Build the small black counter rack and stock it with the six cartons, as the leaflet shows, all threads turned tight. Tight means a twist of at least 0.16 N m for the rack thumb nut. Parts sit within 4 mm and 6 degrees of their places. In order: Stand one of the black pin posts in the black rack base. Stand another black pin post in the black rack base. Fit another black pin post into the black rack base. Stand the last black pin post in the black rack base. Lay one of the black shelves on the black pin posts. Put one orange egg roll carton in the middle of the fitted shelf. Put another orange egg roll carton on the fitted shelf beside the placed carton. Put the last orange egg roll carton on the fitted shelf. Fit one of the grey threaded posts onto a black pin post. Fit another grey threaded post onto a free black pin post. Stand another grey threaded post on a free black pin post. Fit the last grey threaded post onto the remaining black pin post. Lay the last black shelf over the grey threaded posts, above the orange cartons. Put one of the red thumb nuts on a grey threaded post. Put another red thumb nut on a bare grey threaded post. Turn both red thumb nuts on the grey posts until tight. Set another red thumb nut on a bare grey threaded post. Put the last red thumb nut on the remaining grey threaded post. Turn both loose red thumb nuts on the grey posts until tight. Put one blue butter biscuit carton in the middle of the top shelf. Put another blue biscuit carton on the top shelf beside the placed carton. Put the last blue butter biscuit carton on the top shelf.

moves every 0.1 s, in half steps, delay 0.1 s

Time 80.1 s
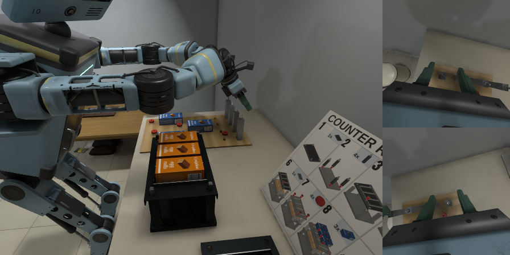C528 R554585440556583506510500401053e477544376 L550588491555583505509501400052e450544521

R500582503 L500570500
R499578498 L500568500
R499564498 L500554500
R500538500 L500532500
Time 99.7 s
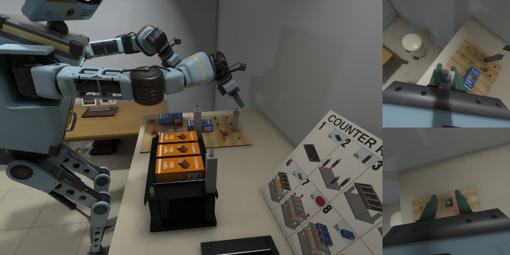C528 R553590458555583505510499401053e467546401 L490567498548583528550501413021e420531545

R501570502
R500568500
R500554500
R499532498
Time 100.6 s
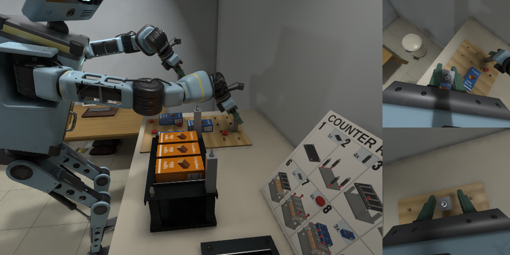C528 R553606458556583506511499401050e466554402 L490566498548583528550501413021e420530545

R500500500500500500460
R500500500500500500471
hold
hold
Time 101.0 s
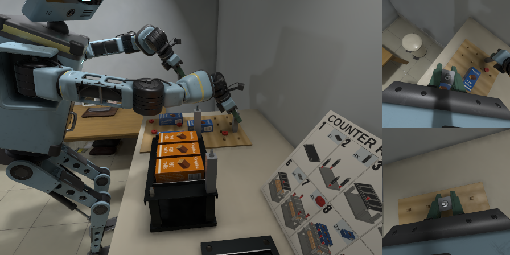C528 R553606458556583506511499401022e466554402 L490566498548583528550501413021e420530545

R500494500
R497470500 L500498497
R492440497500496500500 L500496497
R477420489500490500500 L500494497
R461414483500486500500e500458436 L500494497
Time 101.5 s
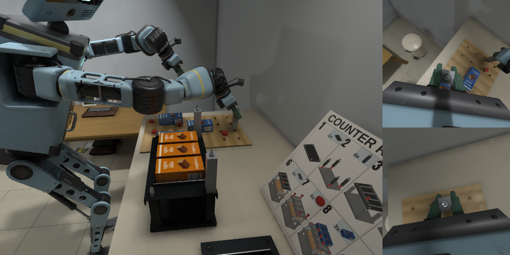C528 R551597457556583507513499401022e467550397 L491566497548583528550501413021e421530545

R453412480500482500500 L500494497
R450414480498480501500 L502494499
R449414481500480503500 L502496499
R447414480501480502500 L502496499
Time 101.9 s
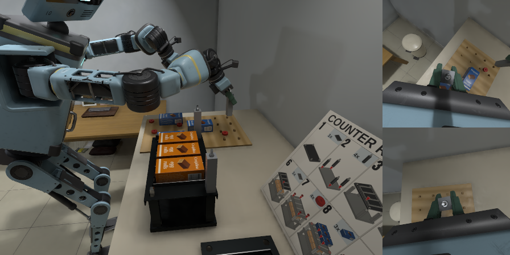C528 R541578453554583514526499404022e465541383 L491565497548583528550501413021e421529544

R449412478500480500500 L500496497
R449412478500478500500 L500494497
R450414480500478500500e485464462
R452418481500480500500e486464469 L502496499
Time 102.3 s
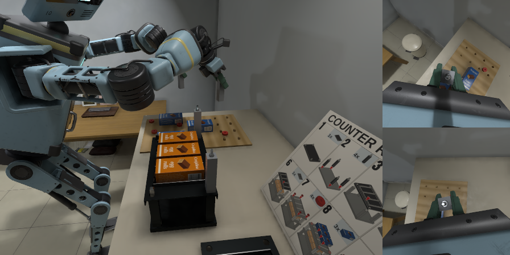C528 R530558448552583523541499409022e462535372 L491564496548583528550501413021e421529544

R459430483500484503500e489470478 L502496499502500499500
R467448487500488503500 L500496497
R481470493
R495488497500498500500
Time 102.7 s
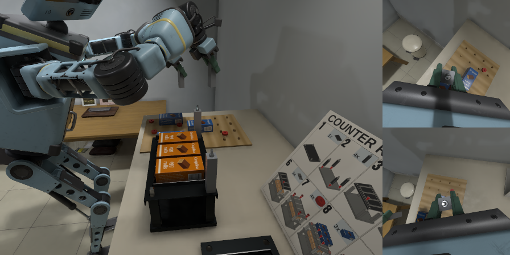C528 R522545445548583528551499414022e460530369 L491563496549582529550501413021e421528543

hold
hold
B500499499
B497496493
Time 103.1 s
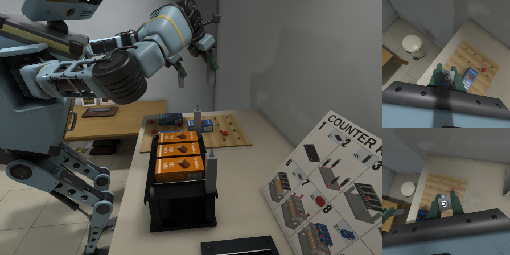C528 R522544445548583528551499414022e460530368 L491563496549583529550501413021e421528543

B492491482
B487484469
R496498493502500499500 B482478458
B478473449
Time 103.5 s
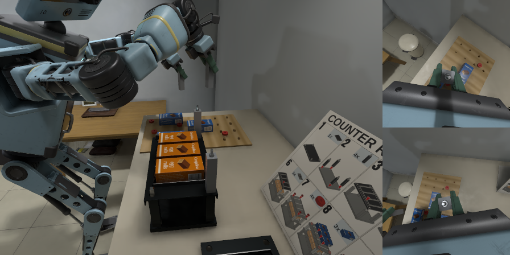C528 R518544427550583524545499411022e449530351 L492563480550583525544501410021e425528528

B476470443
B474468440
B474468439
B475470442
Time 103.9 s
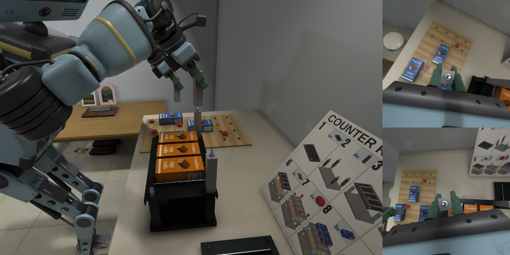C528 R504544381553583516529499404022e421530318 L487563438554583516527501404021e430528496

B477473447
B480477455
B485482465
B491488477
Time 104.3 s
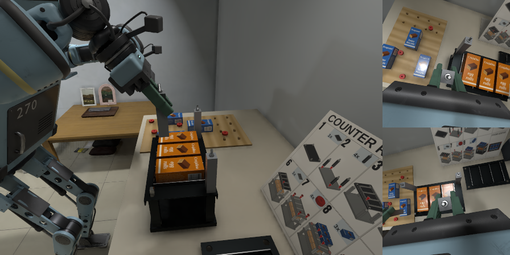C528 R484544343555583507514500401022e396530296 L476563402556582508512501401021e430528471

B496495490
hold
hold
hold
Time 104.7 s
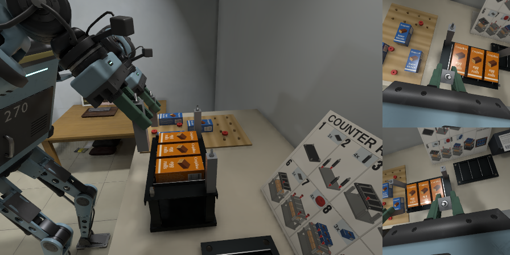C528 R481544337555583506511499401022e392530294 L474563397556582506509501400021e430528469

hold
R497530497 L499508498
R499564498 L500518500
R502586499 L503524500
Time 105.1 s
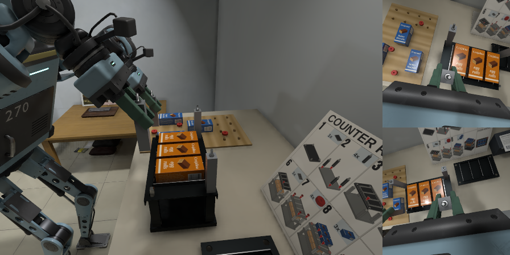C528 R480549337555583505511499401022e391533292 L474564397556582506509501400021e430529469

R502590499 L502522499
R500584497 L500518500
R499566498e486522491 L500516500
R499536498 L500510500
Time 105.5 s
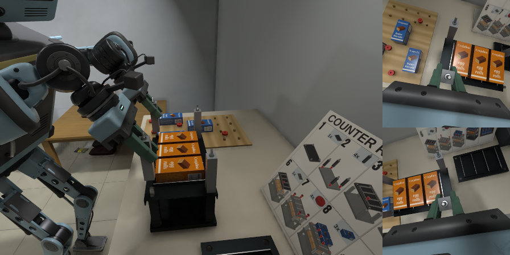C528 R480567337556583506511500401022e388541290 L475569396556582506509501400021e430532469

hold
hold
hold
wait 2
R500500503
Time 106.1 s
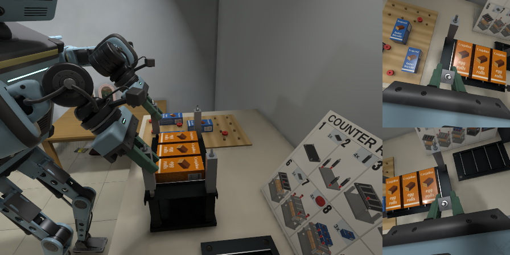C528 R480570337555583506511500401022e388541290 L475570396556583506509501400021e430532469

L500500503
hold
hold
hold
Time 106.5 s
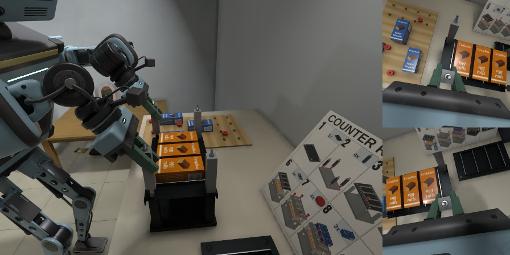C528 R480570337555583506511500401022e388541290 L475570397556583506509501400021e430532469

R500500500
R501502502499502498500 L500504500498500501500
R501506502 L500508500
R501510502500500500500 L501510502
R500510500 L500510500
R500510500 L500510500
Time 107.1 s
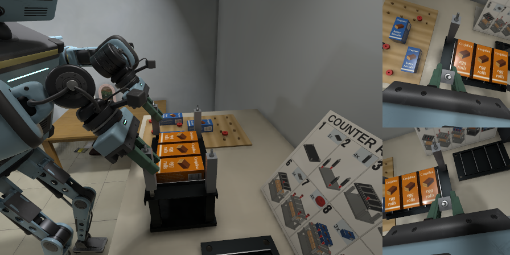C528 R481572337556583505510499401022e388542290 L475571397556583505509500400021e431533470

R500510500 L500510500
R500510500 L500510500
R500510500 L500510500
R500510500 L500510500
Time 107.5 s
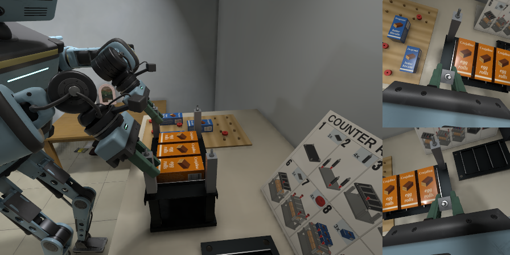C528 R480574337556583505510499401022e388543290 L475574397556583505509500400021e431535470

R500510500 L500510500
R500510500 L500510500
R500510500 L500510500
R500512500 L500510500
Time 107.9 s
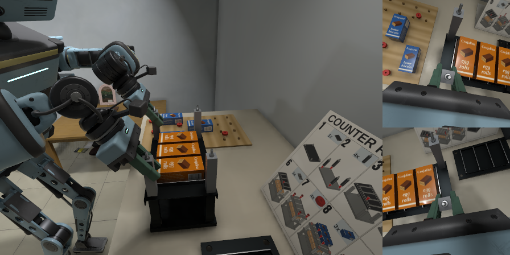C528 R480577337556583505510499401022e388544290 L475576397556583505509500400021e431536470

R500508500 L500508500
hold
R502504499
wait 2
R500500500
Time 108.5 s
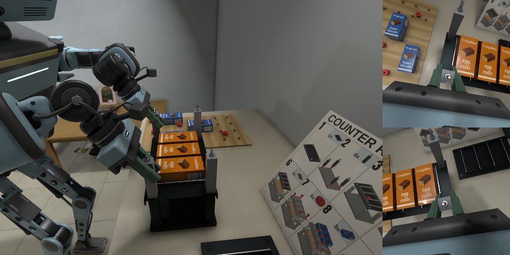C528 R480577337556583505510499401022e388544290 L475577397556583505509500400021e431537470

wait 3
R502500499500500500519 L500504500500500500519
hold
L500502500
hold
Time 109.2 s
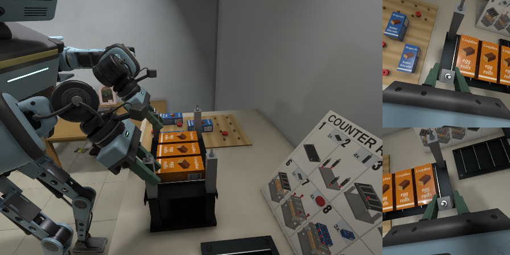C528 R480578337556583505510499401041e388544290 L475578397556583505509500400040e431537470

R498490501 L500494500
R500464503 L501484502
R500436503 L501472502
R498414501 L498464501
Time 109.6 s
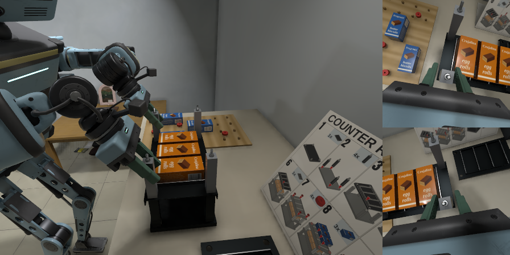C528 R480572338556583505510499401041e389542290 L475575397556583505509500400040e431535470

R484412503501502504500 L498460501
R451434508500506516500e501460502 L500456500
R421462513500508524500 L500454500
R403486516498510528500 L500454506
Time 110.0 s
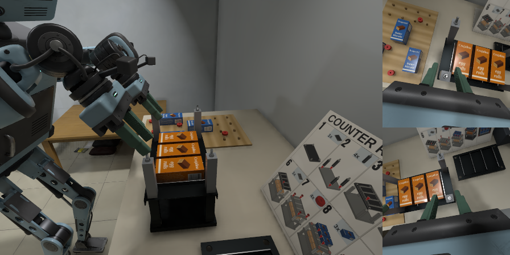C528 R473556339550587504507500400041e389534291 L475566397556583505509500400040e430530469

R395502517498512531500 L501460510
R395504517499514533500 L503466519
R401504518501512531500e488486492 L503478524
R415504516501510526500e489484494 L501492526
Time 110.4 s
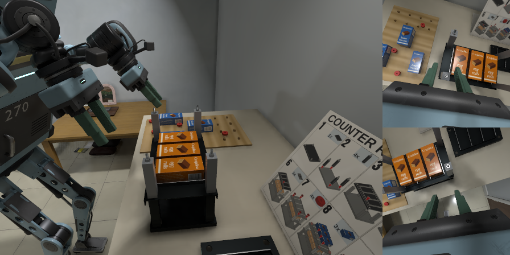C528 R451555343530595499498500400041e387531289 L475558400556583505509500400040e430527472

R438504512500508518500e490486495 L500500521e503496521
R470506505499504511500
R493500501
hold
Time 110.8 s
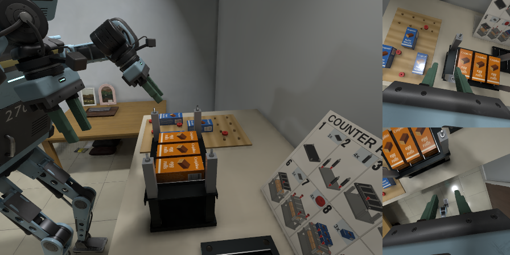C528 R440555345519598498494499400041e386529289 L475557404556583505509500400040e431526475

hold
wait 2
R499502498
hold
hold
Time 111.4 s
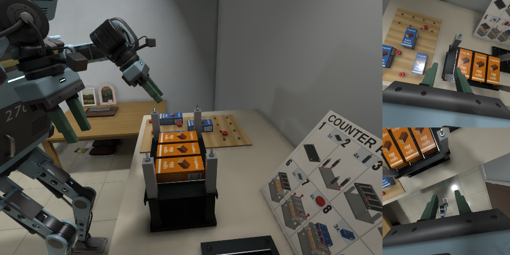C528 R440555344519598498494499400041e385529289 L475557404556583505509500400040e431526475

hold
B502500501
B512501507
L502502499 B527503517
B541505525
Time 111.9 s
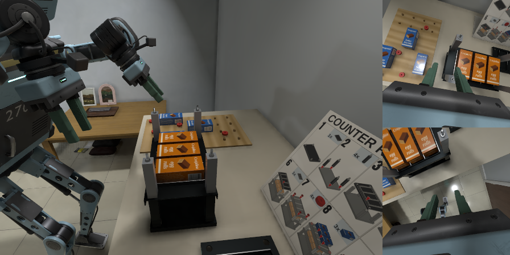C528 R443555346519598498495499400041e394529290 L477556406556582506511500401040e435526478

B551507531
B555507533
B554507533
B548506529
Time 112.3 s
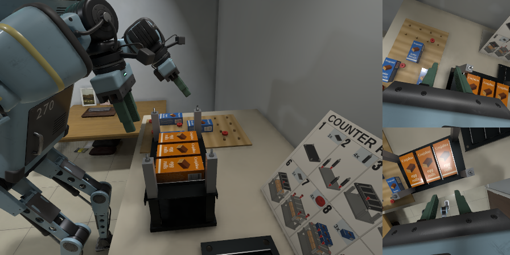C528 R474556359519598500505499400041e430529299 L503558422555583511520500402040e452526490

B537505523
B523503515
B509501506
hold
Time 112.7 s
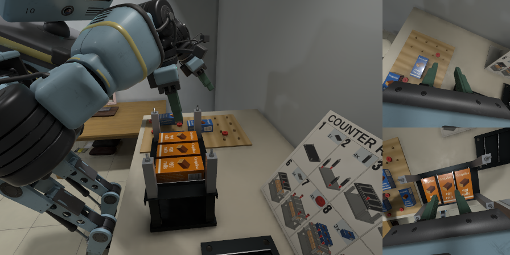C528 R493556370518598501511499401041e448529305 L518558434554583515526500403040e460526496

hold
hold
hold
hold
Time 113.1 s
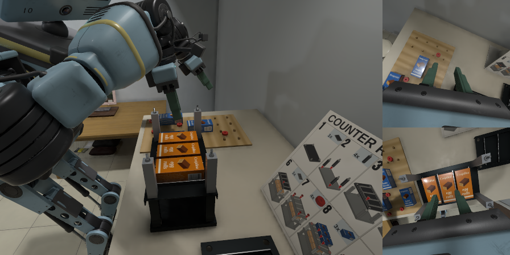C528 R491555369519598501511499401041e447529304 L516557433554583515526500403040e460526496

hold
hold
hold
hold
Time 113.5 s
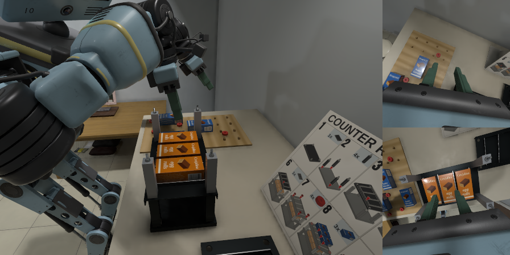C528 R492555369519598501511499401041e447529305 L516557433554583515526500403040e460526496

R515502471500500500540
R529502440500500500540
R539502417500500500536
R547504408
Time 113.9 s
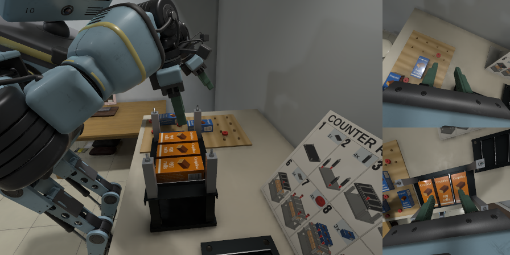C528 R496556360519598501511499401072e443531300 L516557433554583515526500403040e460526496

R549504404
R547502405
R549502404e478496484
R549506404e486496491
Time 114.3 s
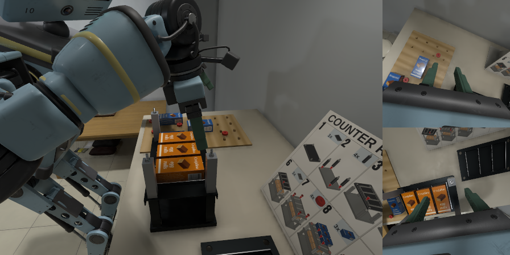C528 R506557339518598502511500401086e438532296 L516557433554583515526500403040e460526496

R547514405
R544530414499500498500
R539554426
R534576438
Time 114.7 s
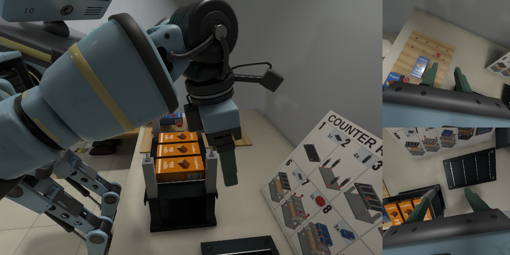C528 R516562319518598502511500401086e437534295 L516557433554583515526500403040e460526496

R529586445
R527588446
R528590444
R527588446e509522508
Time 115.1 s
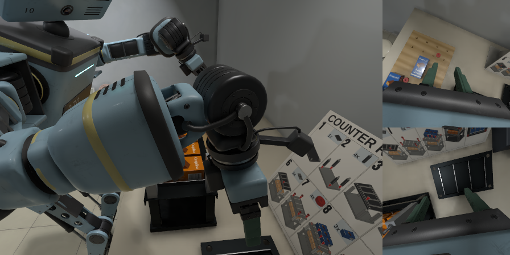C528 R523581306518598501511499401086e437540296 L516557433554583515526500403040e460526496

R527586446e513520512
R527582449e522524518
R523572456e520522520
R519556467
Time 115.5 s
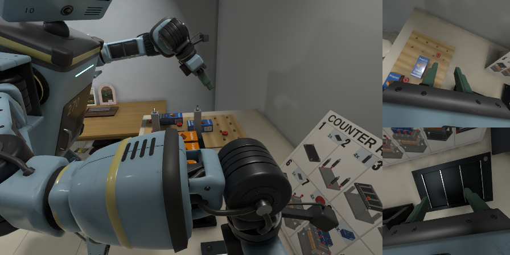C528 R528600295518598502511500401086e442545299 L516557433554583515526500403040e460526496

R511532482499500498500
hold
hold
hold
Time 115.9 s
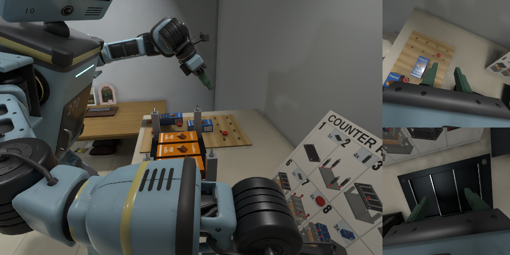C528 R530605291519598501511499401086e443547301 L516557433554583515526500403040e460526496

R498524501502502499500
R498546504
R500552503
R501546502
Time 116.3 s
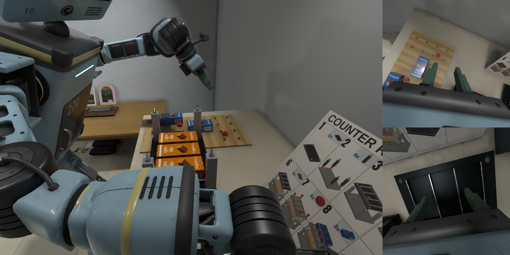C528 R530612292519598502511500401086e443550301 L516557433554583515526500403040e460526496

R500528500
hold
hold
hold
hold
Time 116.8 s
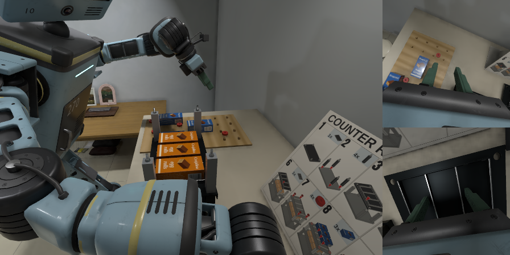C528 R530617292519598502511500401086e444551302 L516557433554583515526500403040e460526496

R500500500500500500460
R500500500500500500460
R500500500500500500460
R500500500500500500460
R498500501500500500490
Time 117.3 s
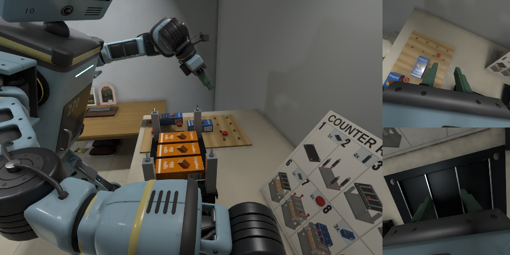C528 R530617292519598502511500401069e444551302 L516557433554583515526500403040e460526496

R500500500500500500490
R500484500500500500490
R500456500
R500424500
R498400501
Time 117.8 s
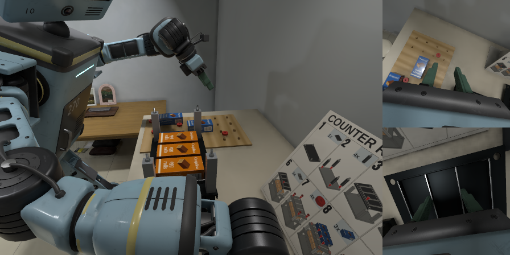C528 R530611292519598502511500401069e443548301 L516557433554583515526500403040e460526496

R497392505
R495394507e498458494
R494396511e499458496
R492398518e497460497
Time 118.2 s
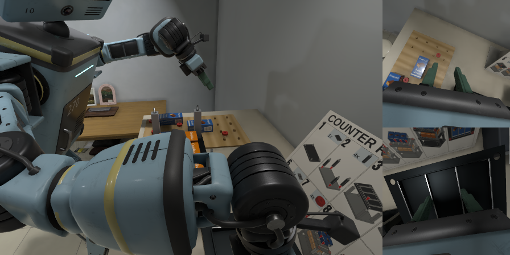C528 R529588293519598501510499401069e442539299 L516557433554583515526500403040e460526496

R489400521
R489396521503500500500
R488400526
R485404532
